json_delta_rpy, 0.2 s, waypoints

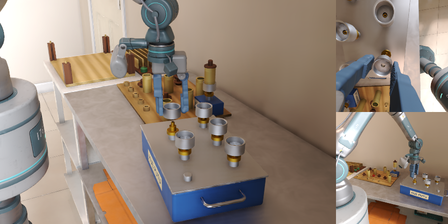R 530 -173 169, 1 0 -100, -100 9 -1, 45. Base. Camera 456 -1042 572, 9 90 -43, 99 -10 -1

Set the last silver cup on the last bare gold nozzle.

{"arm": {"position": {"x": -0.4, "y": -11.5, "z": -6.9}, "rotation": {"roll": 0.0, "pitch": -0.1, "yaw": 0.0}, "grip": 0.39}, "base": {"forward": 0.1, "left": 0.1, "turn_left": 0.0}}
